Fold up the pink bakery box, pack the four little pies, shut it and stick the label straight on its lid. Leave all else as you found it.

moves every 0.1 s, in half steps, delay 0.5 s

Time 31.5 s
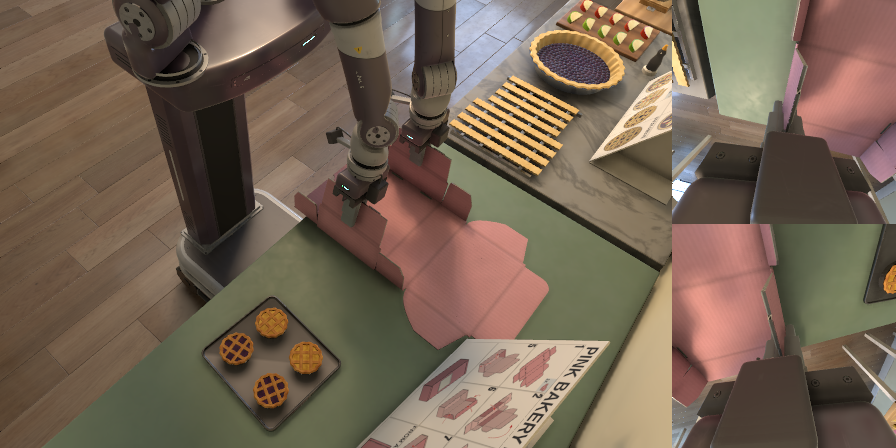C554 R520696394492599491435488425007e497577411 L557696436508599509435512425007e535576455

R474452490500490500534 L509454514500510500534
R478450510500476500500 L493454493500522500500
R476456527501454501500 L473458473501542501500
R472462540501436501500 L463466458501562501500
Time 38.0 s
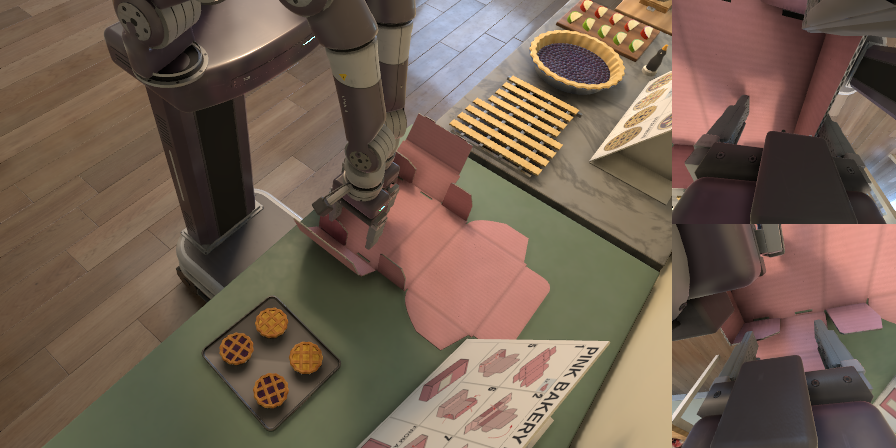C554 R522701392499600502575502434082e498581404 L530714419496600504425495566094e524593440

R541482464499500499500
R567494439
R581502423500500500494
R570532432
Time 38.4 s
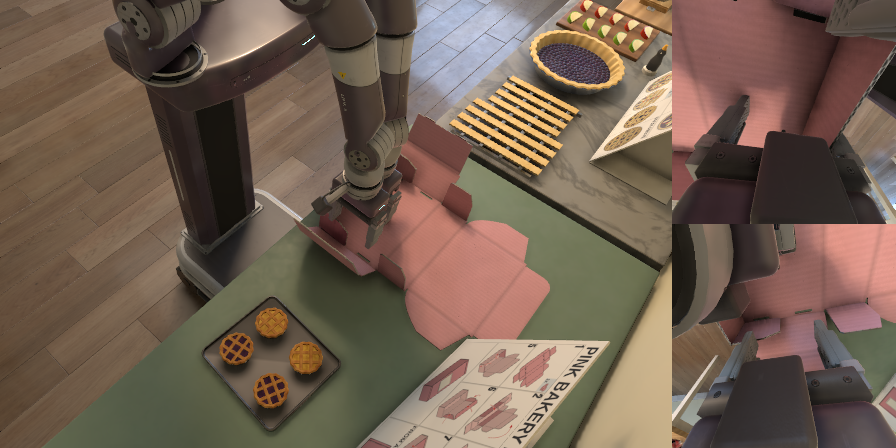C554 R522699392500600501575501434082e496578405 L531717418498600502424497565093e524595439

R549562452
R524572476
R508562491
R500538500
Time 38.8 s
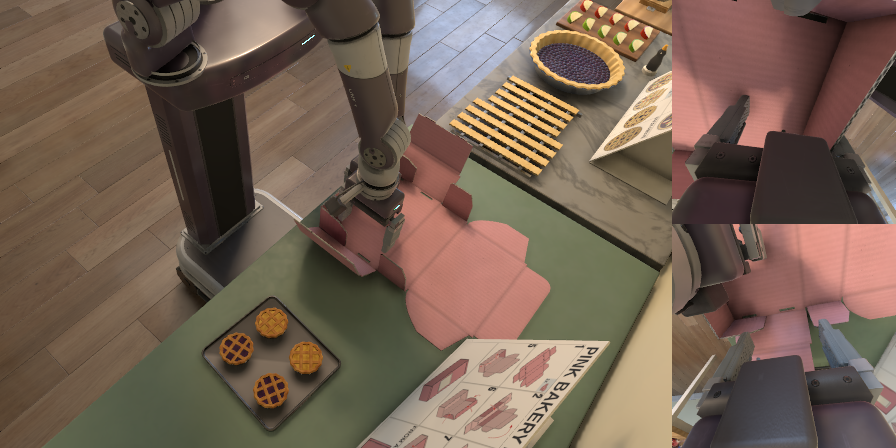C554 R532695382500600500576500434094e498583401 L531717418499600501424498565093e524595439

hold
hold
hold
hold
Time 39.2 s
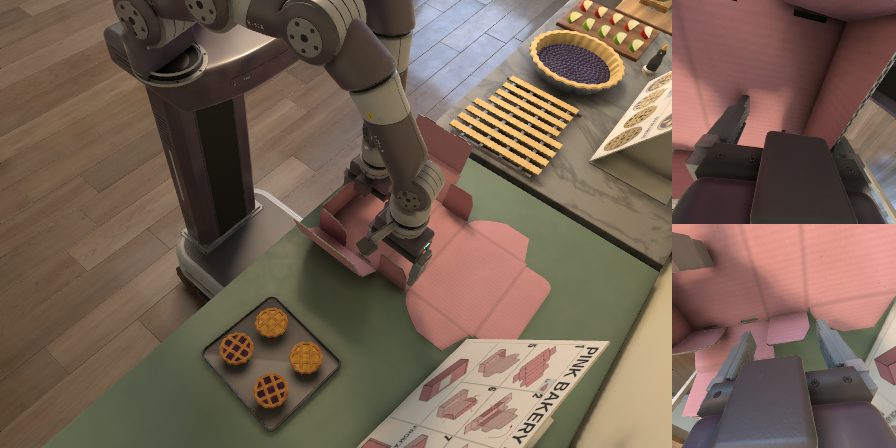C554 R541707374499600500576501434088e503599397 L531717418499600501424499565093e523595439

hold
R500502497
hold
hold
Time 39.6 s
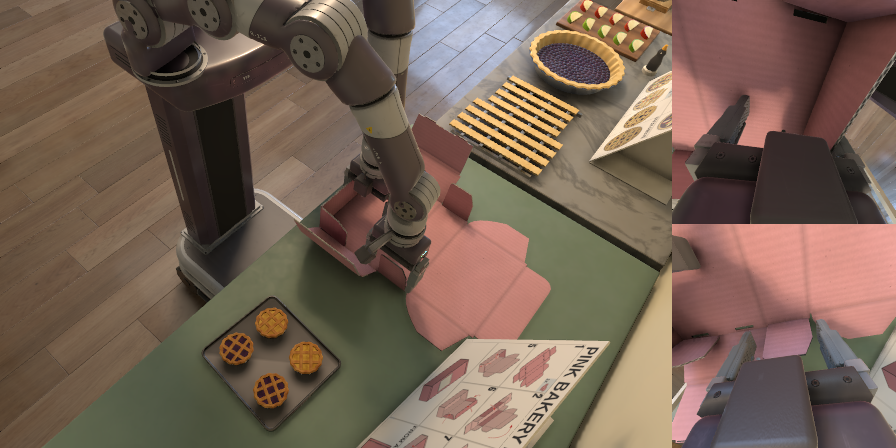C554 R540710374500600500575500434088e503599397 L531717418499600501424499565093e524595439

R501500499
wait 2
R499504501
R499508504501498499500
R496504507
R492496506
R490486508
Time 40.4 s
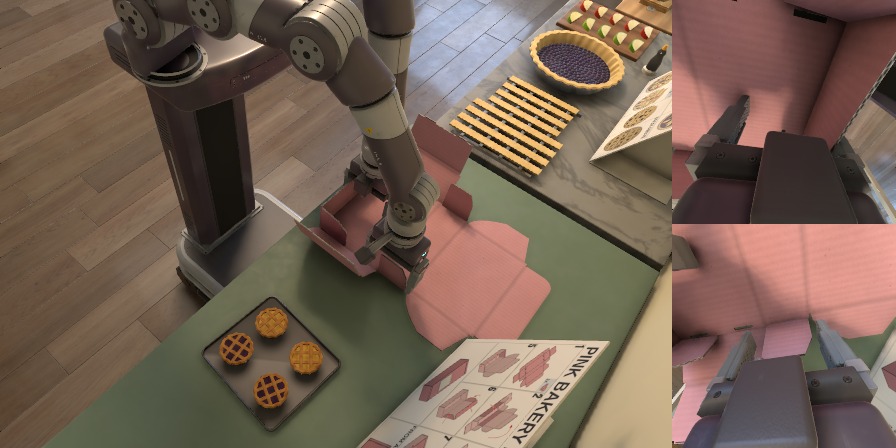C554 R540710374500600500575500434088e503600397 L531717418499600501424499565093e523595439

R489478509
R482474514
R478472518
R471472525
